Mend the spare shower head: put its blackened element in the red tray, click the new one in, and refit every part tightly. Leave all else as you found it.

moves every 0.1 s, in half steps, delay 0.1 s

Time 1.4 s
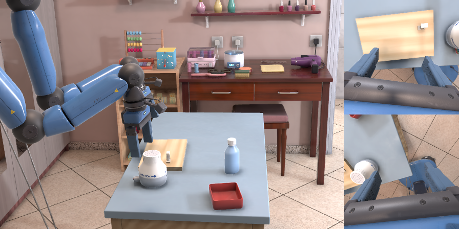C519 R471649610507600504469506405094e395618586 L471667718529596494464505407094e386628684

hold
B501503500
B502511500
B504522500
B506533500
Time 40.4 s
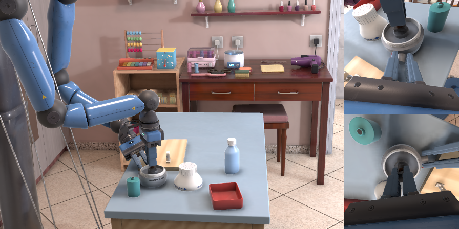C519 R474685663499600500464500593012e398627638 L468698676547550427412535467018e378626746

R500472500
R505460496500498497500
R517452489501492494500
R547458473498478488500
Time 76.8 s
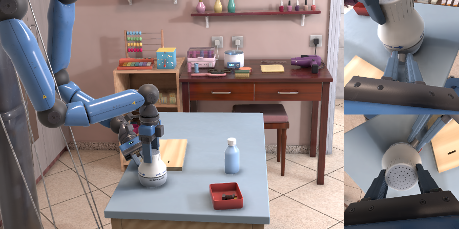C519 R474681663500600500543500590060e399626638 L468698676547550427412534467018e378626746

R500502500499608498500
R500502500499608498500
R500502500499610498500
R500502500499610498500
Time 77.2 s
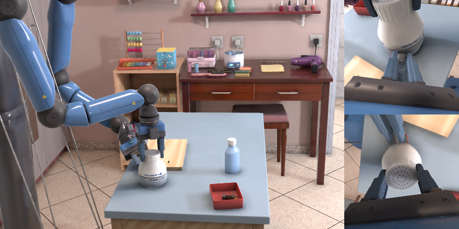C519 R474681663500600500598500519060e398627638 L468698676547550427412534467018e378626746

R500502500499610498500
R500502500498610501500
R500502500498608501500
R500502500500600500514
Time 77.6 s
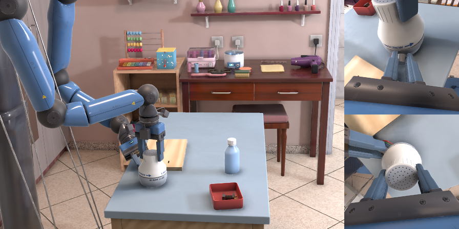C519 R474681663500600500580500440060e398627638 L468698676547550427412534467018e378626746

R500502500500564500500
hold
hold
hold
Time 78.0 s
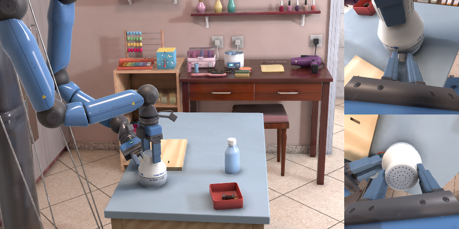C519 R474681663500600500551500414074e398627638 L468698676547550427412535467018e378626746

hold
hold
hold
R500498500500456500500
R500498500500410500500
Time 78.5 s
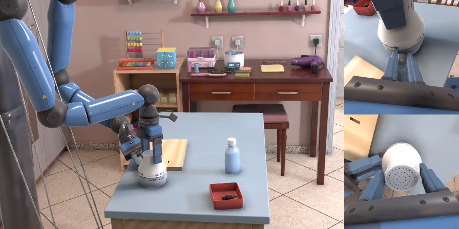C519 R474681663500600500555500417074e398627638 L468698676547550427412535467018e378626746

R500500500498394501500
R500500500498394501500
R500500500500394500500
R499500498500394500500
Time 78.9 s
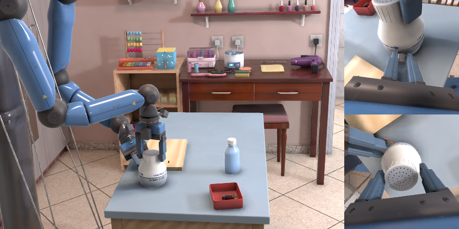C519 R474681663500600499596500471074e399626638 L468698676547550427412535467018e378626746

R497500500500394500500
R500498500501394502500
R500500500500394503500
R500500500500394500500
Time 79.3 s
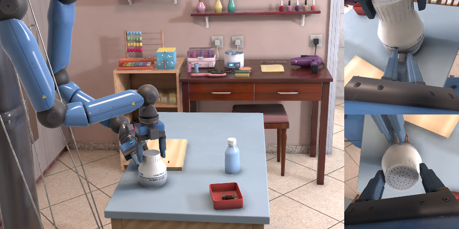C519 R474681663500600500582500558074e398626638 L468698676547550427412535467018e378626746

R500500500500394500500
R500500500500394500500
R500498500500394500500
R500498500498394501500
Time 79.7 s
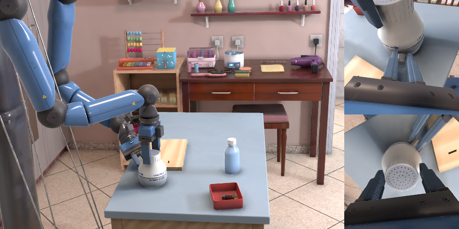C519 R474681663500600500524500597074e398627638 L468698676547550427412535467018e378626746

R500500500498394501500
R500500500500394500500
R500500500500394500500
R500500500500394500500
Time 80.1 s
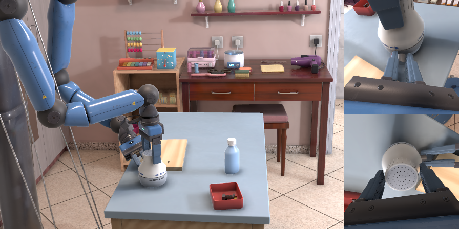C519 R474681663500600499446501584074e398627638 L468698676547550427412534467018e378626746

R500500500498394501500
R500500500498394501500
R498498501500394500500
R498498501501402502500
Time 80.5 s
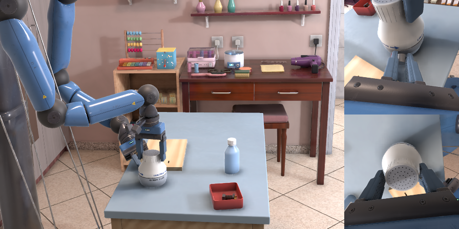C519 R474681663500600499402500520074e398627638 L468698676547550427412534467018e378626746

R500500500500440500500
R502500499500478500500
hold
R500500500500500500474
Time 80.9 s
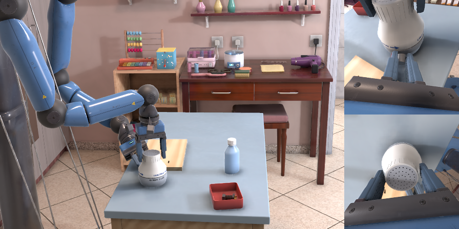C519 R474681663500600500404500472074e398627638 L468698676547550427412534467018e378626746

hold
hold
hold
hold
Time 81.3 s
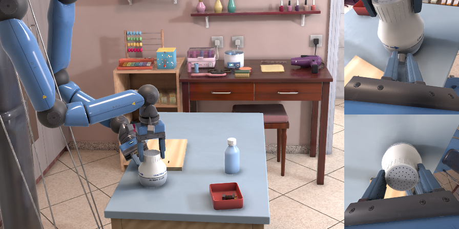C519 R474681663500600500404500472060e398627638 L468698676547550427412534467018e378626746

hold
R500498500500508500500
R500498500500544500500
R500498500500584500500
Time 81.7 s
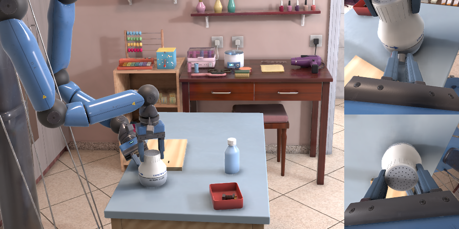C519 R474681663500600499402500479060e398627638 L468698676547550427412534467018e378626746

R500500500500600500500
R500500500500602500500
R500500500499604498500
R500500500499604498500
